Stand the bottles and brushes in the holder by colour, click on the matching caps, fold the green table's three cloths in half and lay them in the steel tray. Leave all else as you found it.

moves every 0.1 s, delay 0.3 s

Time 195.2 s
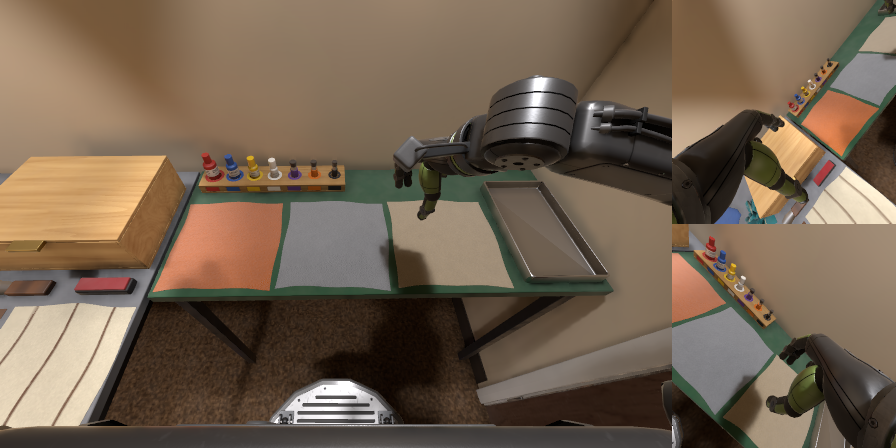C552 R532586332500600500474500597060t515509624i524584625m506584625r490540566l478539559e613551291 L389545308500600500466500406096t515511623i523397625m506395625r490460566l479461560e366551236 E500552

R499511504 L528521510t500494500i500504500m500505500
R498511504 L529521511t500496500i500503500m500505500
R498511504 L528521511t500491500i500505500m500503500r500500499l500500499
R498511504499500500500 L528521510t500498500i500502500m500502500r500499500
R498511504 L528522510500499500500t500490500i500505500m500505500r500499499
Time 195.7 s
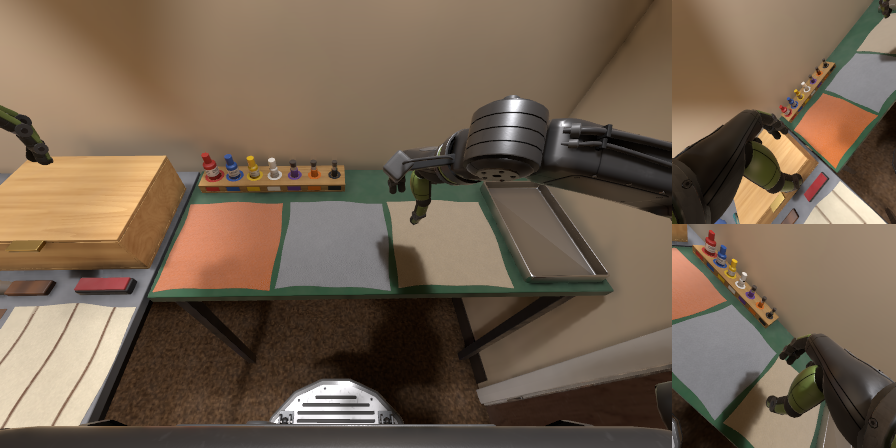C552 R530592334500600500474500597060t515509624i524584625m506584625r490540566l478539559e612554293 L402556313500600500467500406065t515493624i524413626m506413625r490460566l479461560e366551236 E500552

R498511504 L528522510t500503500i500499500m501500500r500500501
R498512504 L528521510m500499500
R498511504 L528521510l500500501
R498511504 L528521510
R498511504 L528521510500499500500
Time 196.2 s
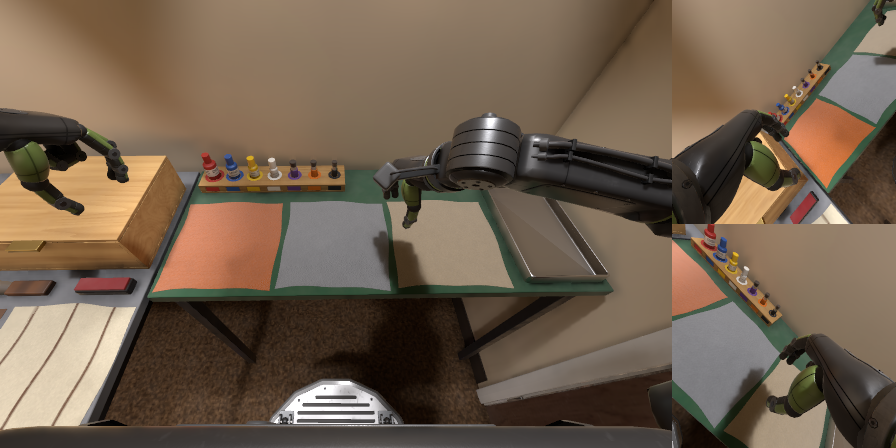C552 R529599336500600499474501597060t515509624i524584625m506584625r490540566l478539559e610558294 L417569320500600499468499405052t515485624i524418626m506418625r490460565l479461559e366550242 E500552

R498511503 L527521510
R498511503 L528522510e506498525
R498511503 L528522510
R498510504500500500500 L528520510
R497511504 L528521510500499500500
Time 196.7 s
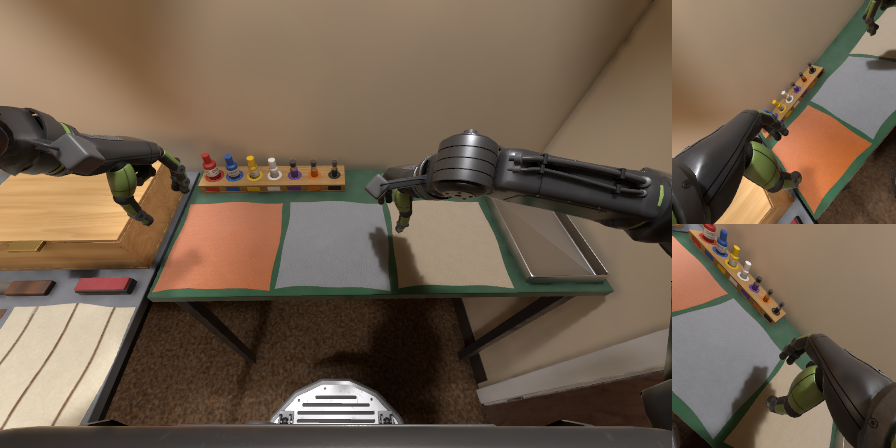C552 R527606339500600499474501597060t515509624i524584625m506584625r490540566l478539559e609561295 L432581326500600499468499405060t515490624i524416626m506416625r490460566l479461560e368549255 E500552

R498511503e497503502 L527521510
R499512501 L527522510
R500511501 L527522510
R500512501 L528521510
R500512501 L528521510e520506529
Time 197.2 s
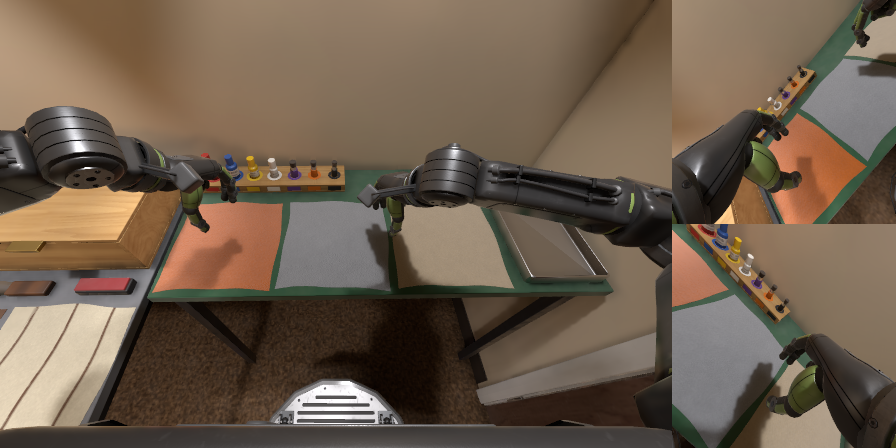C552 R525612341500600498474502597060t515509624i524584625m506584625r490540566l478539559e607564296 L448594332500600498469498405060t515490624i524416626m506416625r490460566l479461560e373550271 E500552

R499512501 L527522510500499500500
R499512501 L526522510
R500512501 L524524509
R500512501 L519528508
R499512500 L514531507
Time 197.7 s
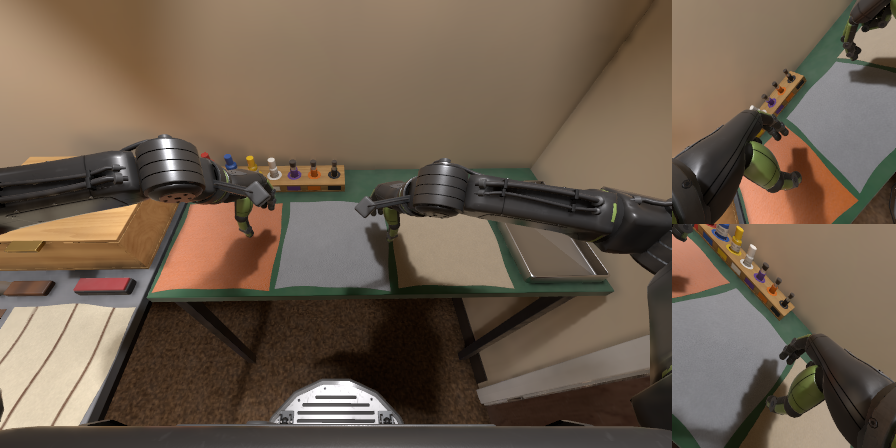C552 R525619342500600498474501597060t515509624i524584625m506584625r490540566l478539559e606568296 L463606338500600498470498405060t515490624i524416626m506416625r490460566l479461560e383554287 E500552

R499510501 L511529505
R499509501 L509525504
R499506500 L507519503
R499504500 L505512502e506504504
L502506500
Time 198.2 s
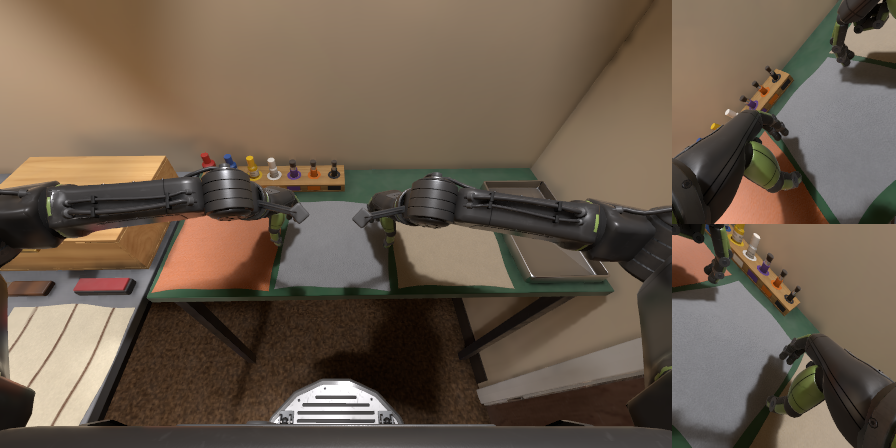C552 R524626343500600498474501597060t515509624i524584625m506584625r490540566l478539559e605571296 L472622343500600498470498405060t515490624i524416626m506416625r490460566l479461560e392563295 E500552

hold
hold
L500498499
hold
hold
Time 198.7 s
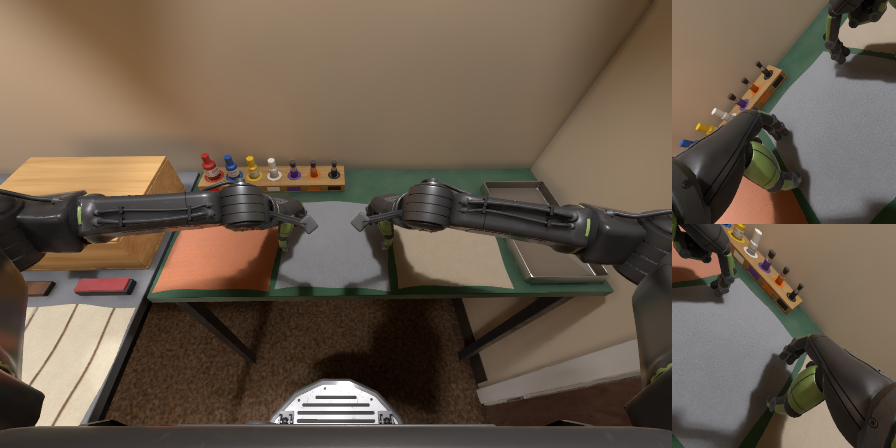C552 R524629343500600499474501597060t515509624i524584625m506584625r490540566l478539559e604573296 L475629344500600498470498405060t515490624i524416626m506416625r490460566l479461560e395567297 E500552

R501504499 L500502502
R501508498 L501506505
R500510498 L501508504
R500509499e498502501 L500507501
R500508499 L500505499
R499505500 L500504498
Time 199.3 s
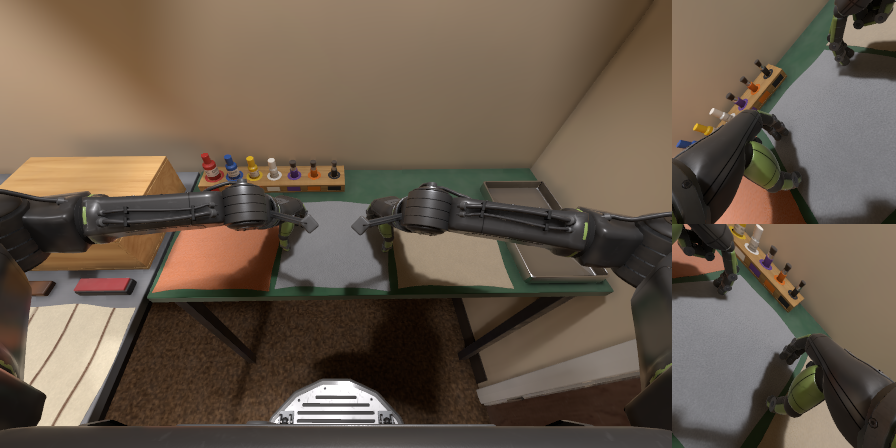C552 R524632343500600499474501597060t515509624i524584625m506584625r490540566l478539559e604574295 L475631346500600498470498405060t515490624i524416626m506416625r490460566l479461560e396567297 E500552

R499503499 L500503499
R500502499
Lm501500500
hold
L500503498
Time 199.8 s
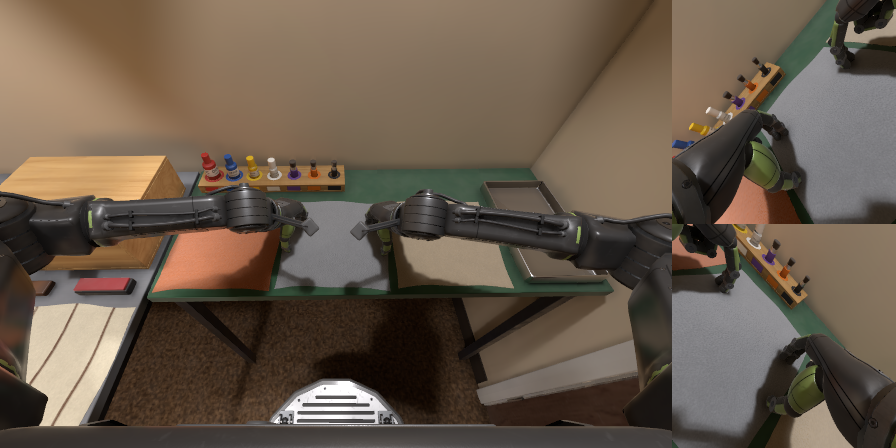C552 R524635343500600499474501597060t515509624i524584625m506584625r490540566l478539559e604575296 L475633346500600499470499405059t515490624i524416626m506416625r490460566l479461560e396569298 E500552

hold
Rt500507500i500495500m500495501 Lt500495500i500505500m500504501
hold
Ri500495500 Lt500495500m500505500
Rt500504500i500495500m500495500 Lt500496500i500505500m500505500
Rt500504500i500495500m500494500 Lt500496500i500505500m500505500
Ri500495500 Lt500496500i500505500
Rt500504500i500495500m500499500 Lt500496500i500505500m500501500
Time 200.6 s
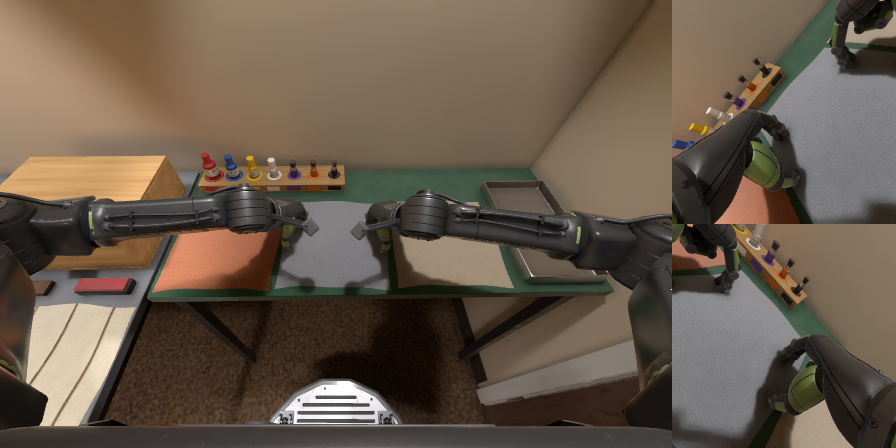C552 R524635344500600499474501597051t515515624i524580625m506582626r490540566l478539559e604575295 L475633347500600499470500405052t515486624i524420626m506418625r490460566l479461560e396569297 E500552

Ri500495500 Lt500496500i500506500m500499500
Rt500504500i500495500 Lt500496500m500499500
Ri500495500 Lt500496500i500501500
Rt500504500i500495500 L499503497
Rt500504500i500495500m500499500 Lt499497500
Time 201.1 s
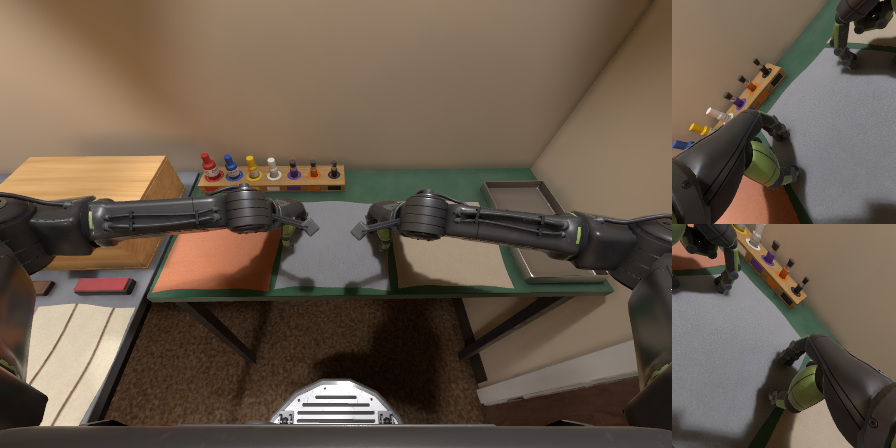C552 R524635344500600499474500597042t515519624i524572625m507581626r490540566l478539559e604575295 L475633347500600500470500405046t515480624i524422626m506418625r490460566l479461560e396569297 E500552

Rt500504500i500495500 Lt499497500i500501500
Rt500505500i500495500m500499500 Lt500497500
R500502499i500495500m500499500 Lt500497500
Rt500506500i500495500 Lt500497500
Ri500495500 Lt500497500i500501500
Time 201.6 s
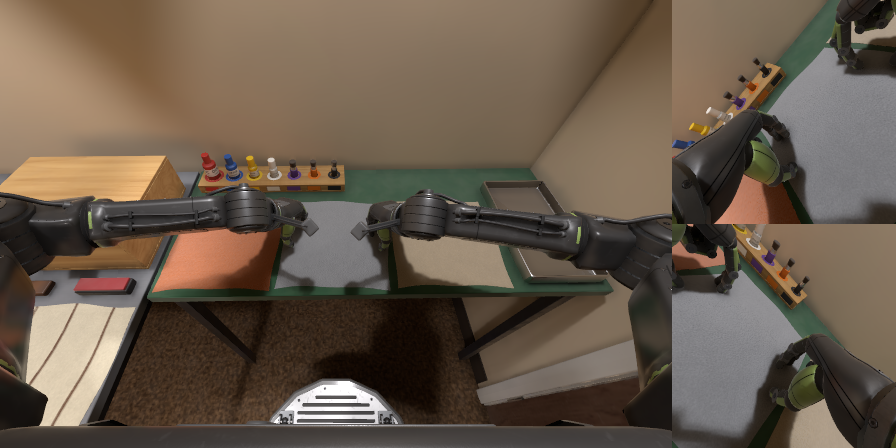C552 R524635343500600499474501597036t515522625i524564625m507583626r490540566l478539559e604575296 L475633347500600499470500405042t515476624i524420626m506417625r490460566l479461560e396569298 E500552

Rt500502500i500495500m500499500 Lt500497500
Rt500502499i500494500 Lt500497500
Ri500494500 Lt500497500
Ri500494500 Lt500497500
Ri499493499
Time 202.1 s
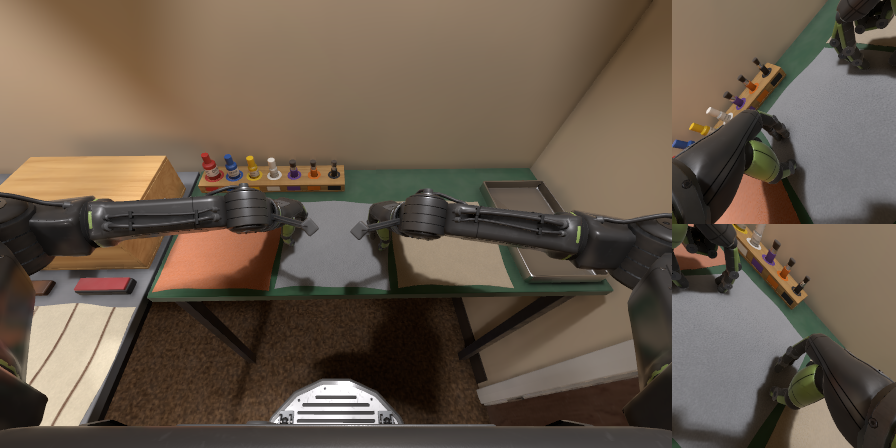C552 R524635344500600499474501597031t515523625i524557626m506583626r490540566l478539559e603575296 L475633347500600499470500405038t515471624i524420626m506417625r490460566l479461560e396569298 E500552

Rt500504499i499497498m500498499 Lt500498500
Rt501513497i498494497m500493499r500500498l501500499 Lt500497500
Rt502520495i498494497m500489498r500500497l501500497
Rt502521494i498495497m500489498 Lt500497500
Rt502516495i499495498m499490498r500500497 Lt500497500
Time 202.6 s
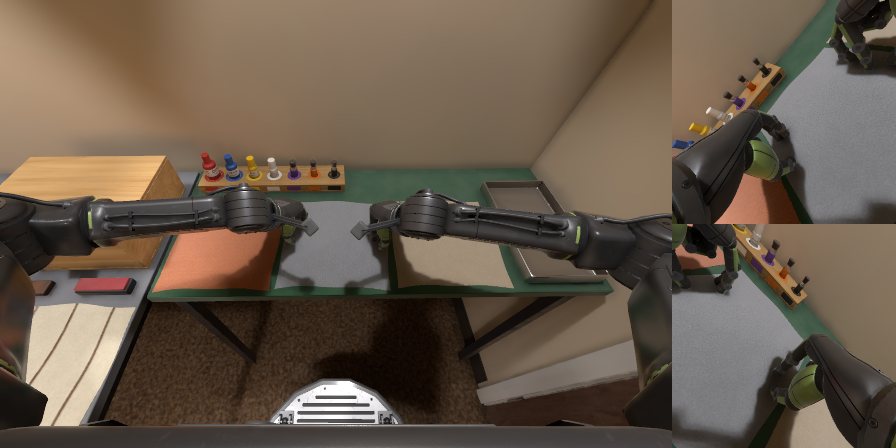C552 R524635344500600499474501597024t515525624i523547625m506582625r490540566l478539559e603575296 L475633347500600499470500405034t515467624i524420626m506417625r490460566l479461560e396569298 E500552

Rt502515495i498494497m499492499r500500497l500500498
Rt501498502i502503501m500499502r500500503l500500503 Lt499497500
Rt501498503m500499503 Lt499497500
Rt502498503m500499502 Lt500497500
Rt501501501m500497501 Lt500497500
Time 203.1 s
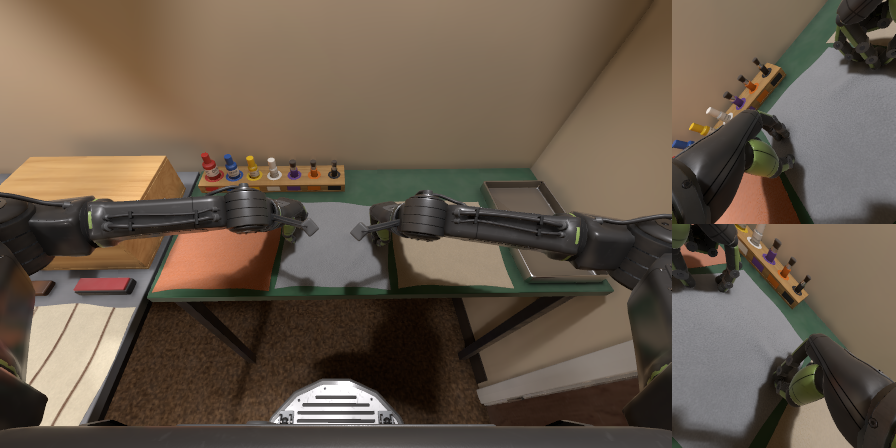C552 R524635343500600499474501597003t514538622i523544624m506568623r490540562l479540556e604575296 L475633347500600499470500405029t516463624i524420626m506417625r490460566l479461560e396569297 E500552

Rt501503500m500496500 Lt500496500
Rt501504500m500496500 Lt500495500
Rm500495500 Lt500495500
Rt501505500i500501500m500495500
Rt501506500i500502501m500495500 Lt500497500
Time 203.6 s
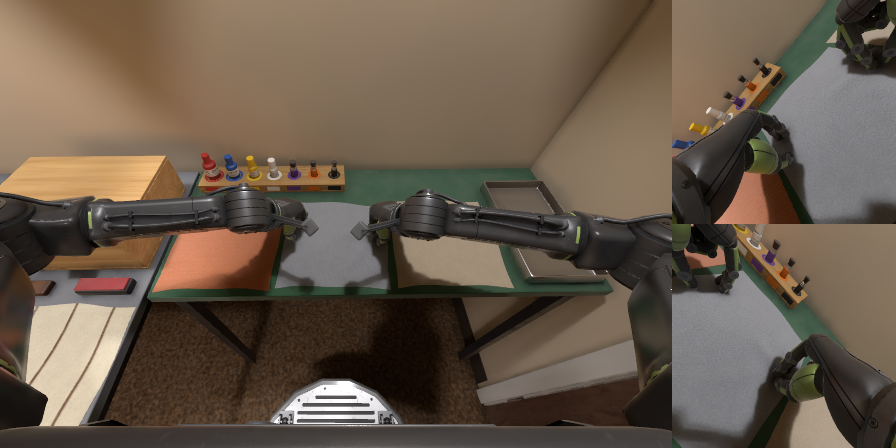C552 R524635344500600499474501597003t514538624i524547624m506566625r490540566l479539559e604575296 L475633347500600499470500405025t515459625i524420626m506417625r490460566l479461560e396569298 E500552

Rm500495500 Lt500496498i500506499m500505499r500500499l500500499
Rt501501499m500494499 Lt501488495i499510499m500509499r500500497l500500498
Ri499500500m500494499 Lt500499500i500505500m500505500r499500500l501500500
Rm500493499 Lt500504502i499500500m500504501r500500501l500500501
Rt501507498i499497499m500498499 Lt499506502m500504501
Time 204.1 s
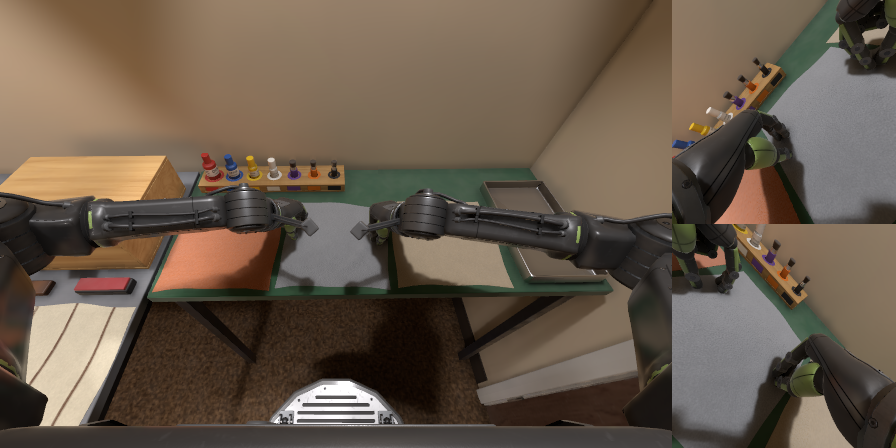C552 R524635344500600499474501597000t514540626i524550626m506560626r490540566l479539559e604575296 L475633347500600499470500405019t515453625i524420626m506418625r490460566l479461560e396569298 E500552

Rt502515495i498493497m499495497r500500498l500500499
Rt502522492i497490496m499491495r500500497l500500497 Lm500502500
Rt503524491i497491496m499489495 Lt501492498i500504500m500504499r500500499l501500499
Rt503522491r500500497 Lt500500501i500505500m500501500r499500500l501500500
Rr500500497l501501498
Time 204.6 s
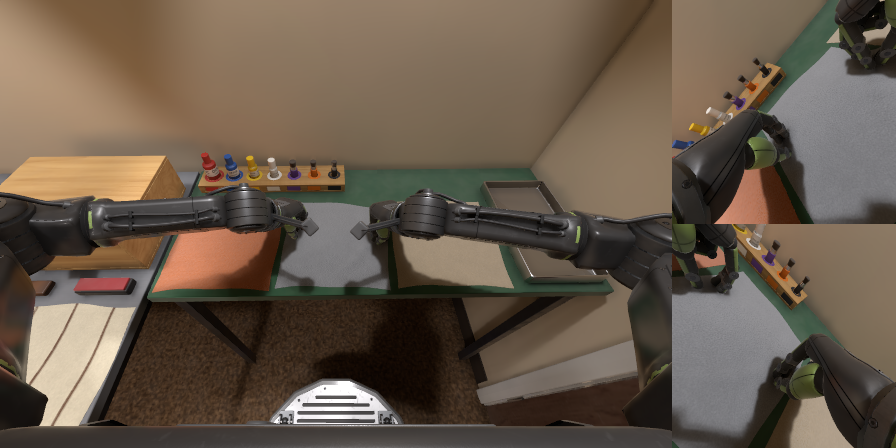C552 R524635344500600499474501597000t515540625i523547625m507558626r490540566l479539559e603575296 L475633347500600499470500405015t515452624i523421625m506424625r490460566l478461560e396569297 E500552

Rl501501498 Li500505500m500498500
Rr500500497l501501498 Lt501495498i500503499m500503499r500500499l500500499
Rl500500498 Lt502486495i500507499m500507499r501500497l500500498
Rr500501497l500500498 Lt502479491i499511498m500511497l501500497
Rl500500498 Lt502485493i499512499r500500497
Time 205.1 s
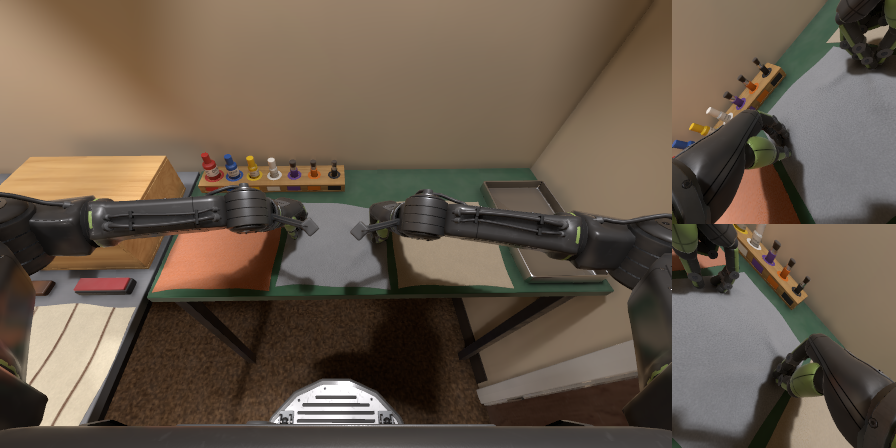C552 R524635343500600499474501597000t514544624i523547625m506557625r490540561l479540555e604575296 L475633347500600499470500405014t515452624i523421626m506425625r490460566l479461560e396569298 E500552

Rl500501498 Lt499513504i500498500m500502501r500500502l500500502
Rr499501498 Lt498517506m500501502
Lm500502502
Rr499501499 Lm500503501
Rr500502499 Lm500504501
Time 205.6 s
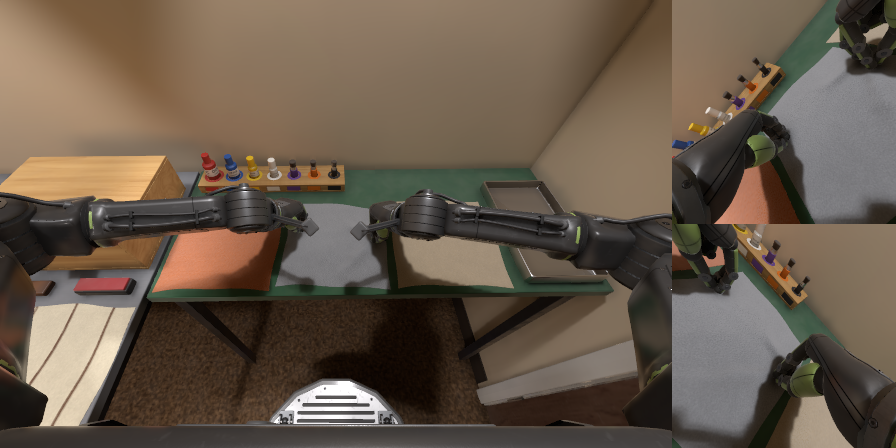C552 R524635343500600499474501597000t514544624i523547625m506557625r491541557l479541552e603575296 L475633347501600499470499405000t517437619i523425625m506433623r490460563l479461557e396569297 E500552

Lm500505500
Lt500498498i500503500m500502499l500500499
Lt501487495i499510499m500508497r500500498l501500498
Lt500501501i500505500m500501500r500499500l501500500
Li500500501m500498501r500500501l500500501
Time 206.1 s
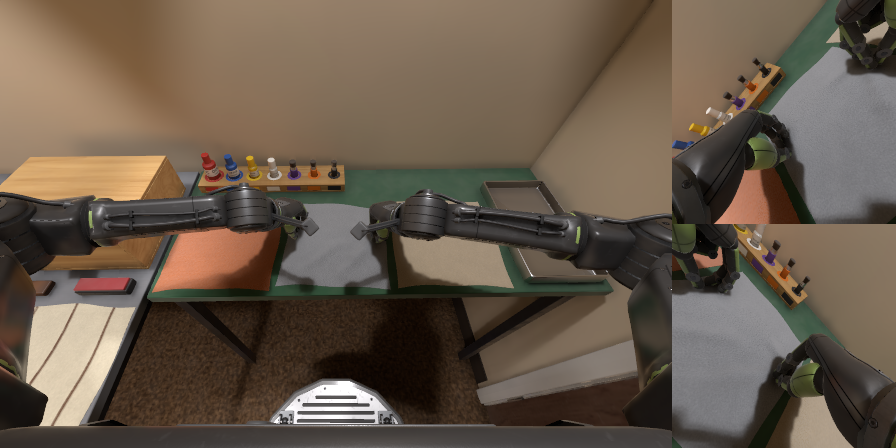C552 R524635343499600499474501597000t514543624i523547625m506557625r490543556l478541551e603575296 L475633347500600499470499405009t515452624i524421625m506435626r490460566l479461560e396569298 E500552

Lt500505501i500503500m500502500r500500501l500500501
Lt501492496i499508499m499507498r500500498l500499498
Lt500501500i500505500m500504500r499500500l500499500
Li500500501m500503501r500500501l500500501
Li500499500m500503501
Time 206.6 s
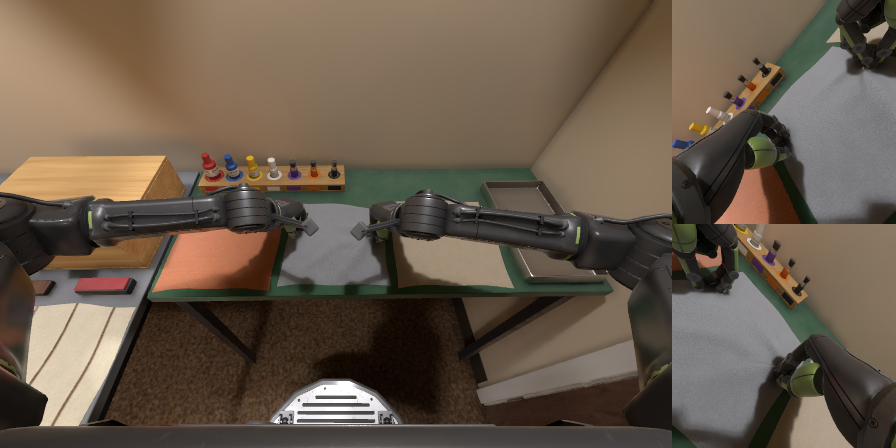C552 R524635343500600499474501597000t513545624i523547625m506556624r490543556l478541551e604575296 L475633347500600499470499405006t516451624i524422625m506438625r490460566l479461560e396569298 E500552

Lm500504500
Lm500505500
Lt500499500i500501500m500501500
Lt500490497i500505500m500505498r500500498l500500498
Lt499500500i500504500m500501499r499500500l500500499
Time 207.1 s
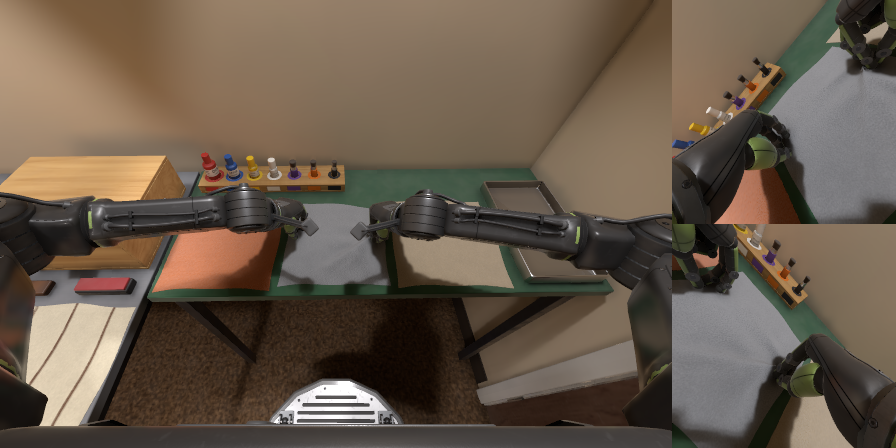C552 R524635343500600499474501597000t513545623i523547625m506556624r490543556l478541551e604575296 L475633347500600499470499405005t516452624i524423625m506442625r490460566l479461560e396569297 E500552

Li500505500m500501500
Li500505500r500500501l500500501
hold
Lt500493497m500504498r500500499l501500500
R501500499 L500502497t501484494i499508498m499508496r500500497l501500497
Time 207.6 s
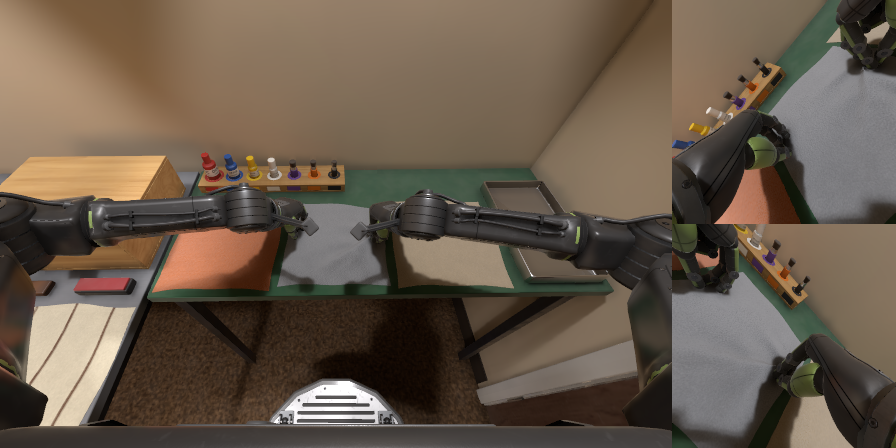C552 R524635343500600499474501597000t513545623i523547625m506556624r490543556l478541551e604575296 L475633347500600499470499405004t515453624i524424626m506443626r490460566l478461559e396569298 E500552

R501499499 L500501497t499501501i500501500m500506500r500499500l501500500
R501498499 L500500497m500505500r500500501l500500501
R501497499 L500498497m500505500
R500496499 L500498497m500507499
R500494499 L500495499m500507499
R500492499 L500493500t499495498i500504499m500503498
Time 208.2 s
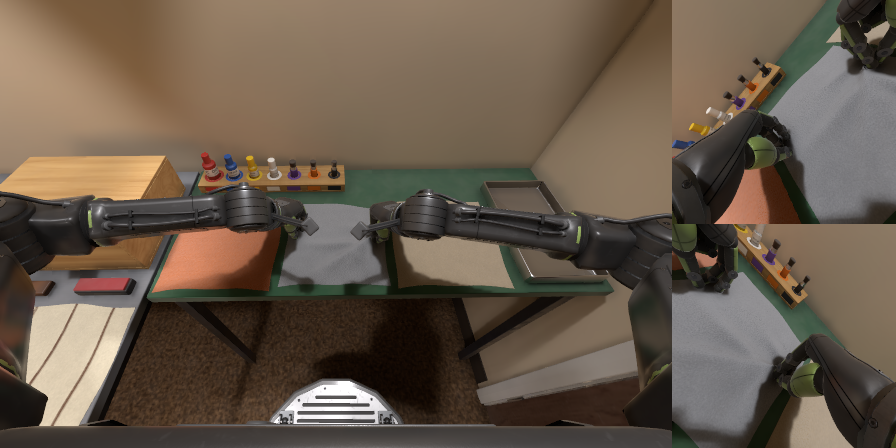C552 R524635343500600499474501597000t513545623i523547625m506555625r490543556l478541551e604575295 L475633346500600499470499405002t516453625i524425626m506446626r490460566l479461559e396569297 E500552

R500491499 L500491499t500486495i499508499m499506496r500499498l500500498
R500491500 L500491499t501478491i499512498m499510494r500500497l501500497
R500491500 L500491499t500478490m499511493r500500497
R500492499 L500491499t499488492i499506498r500500497l501499497
R500493499 L500492499m498507496r500500497
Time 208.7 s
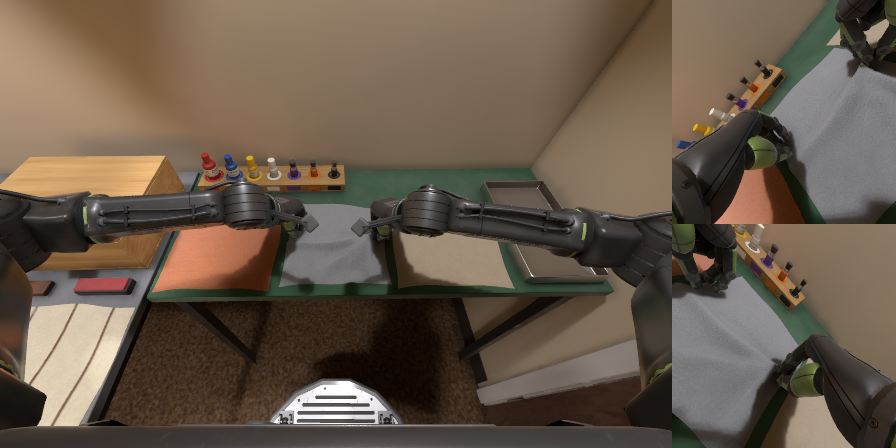C552 R524632343500600499474501597000t513545623i523547625m506555625r490543556l478541551e604574295 L475630346500600498470498405000t518450624i523430625m506449626r490460565l478461559e396568297 E500552

R500495499 Lt498492494m498505498r500500497l500500498
Lt497499498i500501500m499501500r500500497l500500498
Lt497507502i501496501m500496502l500500498
L500499500t497508503m501495503r500499497l500499498
Lr500499499l500499499
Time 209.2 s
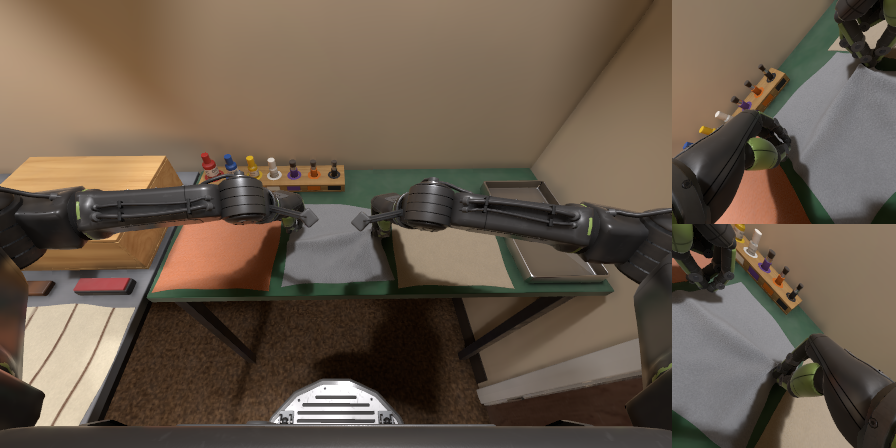C552 R524629343500600499474501597000t513545623i523547625m506555625r490543556l478541551e604572296 L475627346500600498470498405000t518444620i523434624m506456622r490460561l479460555e395566297 E500552

L500499499r500499500l500499500
Lm500497502r500499502l500500501
R499499499 Ll500500502
hold
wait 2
L501499498t497507502i500498500m501494502r500501501l501501501
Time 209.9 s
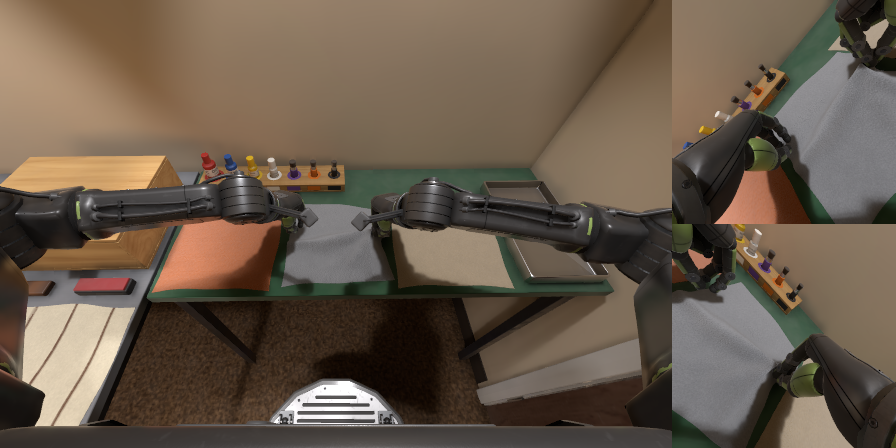C552 R524629343500600499474501597000t513545623i523547625m506555625r490543556l478541551e604572296 L475627346500600498470498405000t518449622i524431625m506455623r490458560l478459554e395566297 E500552

Lt497521504i500493501m501482504r500501503l501501502
L502499498t498531503i500488501m501471503r500502504l501502503
L502499497t498533502i500488501m501470502l500502503
L502499497t499525499i500492500m500477499r500500502l500501502
L502499498r500500502
L502498498l500499501
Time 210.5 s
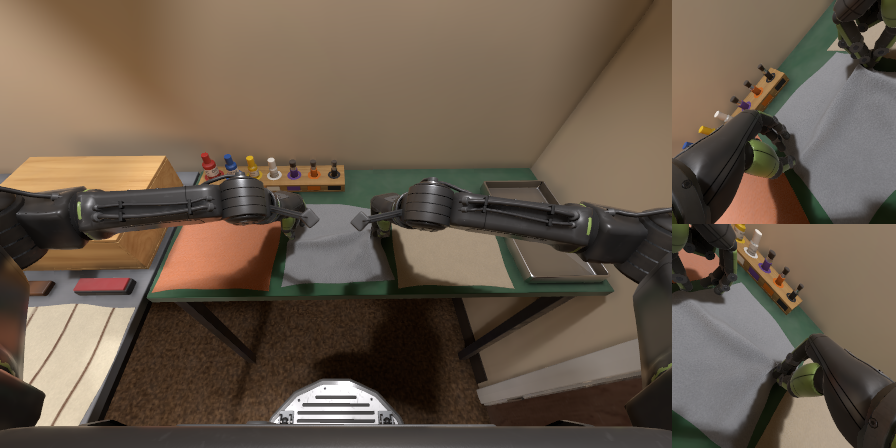C552 R524629343500600499474501597000t513545623i523547625m506555625r490543556l478541551e604572296 L475627345500600498470498405029t516472625i524422626m507433627r490460563l479461557e396566298 E500552

L502498497
hold
L502499498l500500501
L502499497
L502499497
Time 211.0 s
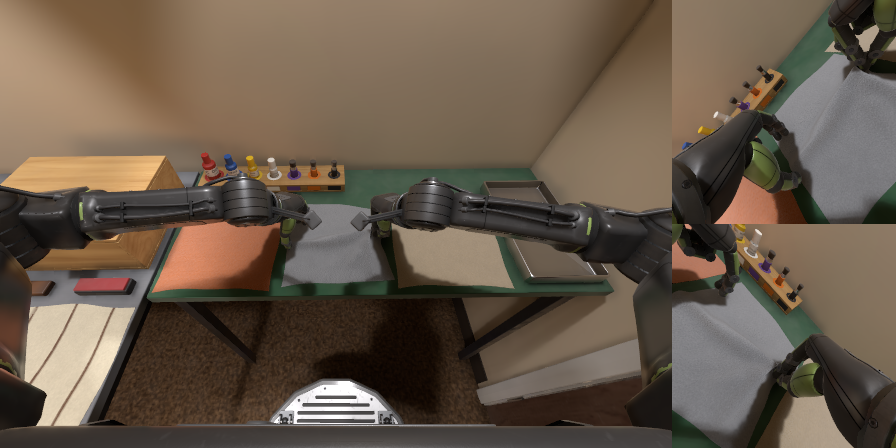C552 R524629343500600499474501597000t513545623i523547625m506555625r490543556l478541551e604572296 L476627344500600498470498405060t515491624i524416626m507416625r490460566l479461559e396566298 E500552

hold
L501499498
hold
hold
hold
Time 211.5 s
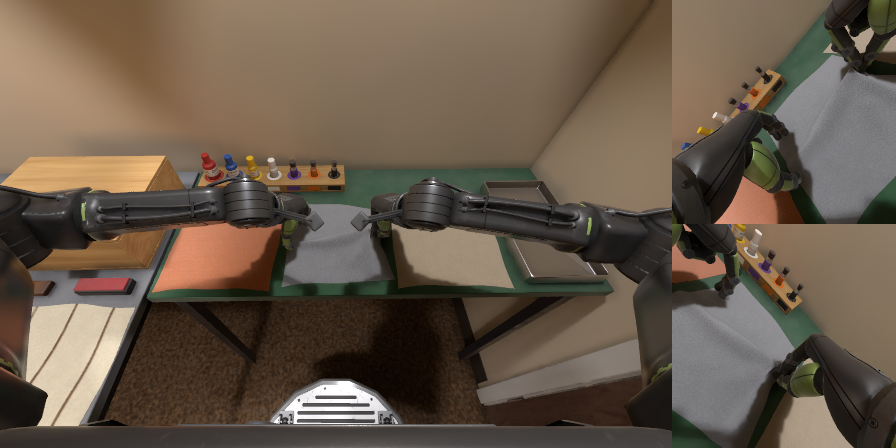C552 R524629343500600499474501597000t513545623i523547625m506555625r490543556l478541551e604572296 L477627344500600498470498405060t515491624i524416626m507416625r490460566l478461560e397567298 E500552

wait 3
L500504499
L500508499e502501501
L500510499
L500508499
L500508499
L500506499
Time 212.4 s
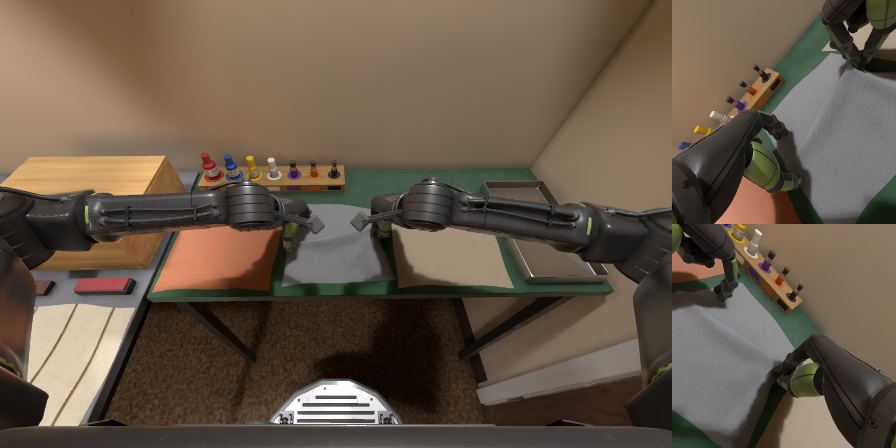C552 R524629343500600499474501597000t513545623i523547625m506555625r490543556l478541551e604572296 L477629343500600498470498405060t515491624i524416626m507416625r490460566l478461560e397567298 E500552

L499504499
R500499499 L500502499
hold
hold
Lt500494500i500505500m500505500
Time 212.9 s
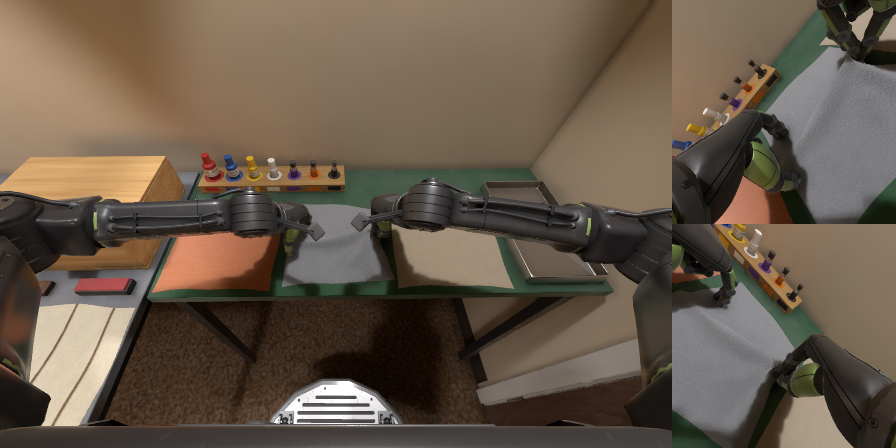C552 R524629343500600499474501597000t513545623i523547625m506555625r490543556l478541551e604572296 L477633344500600498470498405060t515491624i524416626m507416625r490460566l478461560e397569298 E500552

hold
hold
Lt500496500i500505500m500505500
Lt500496500i500505500m500505500
Lm500505500
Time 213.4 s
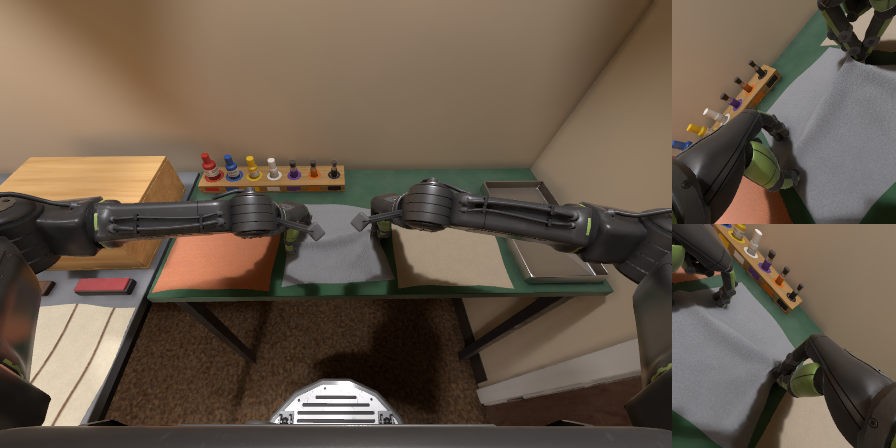C552 R524629343500600499474501597000t513545623i523547625m506555625r490543556l478541551e604572296 L477633344500600499470499405053t515486624i524418626m507419625r490460566l478461560e397569298 E500552

Lt500496500i500505500m500505500
Li500505500m500505500
Lt500497500m500505500
Lt500497500i500506500m500505500
Lt500497500m500505500
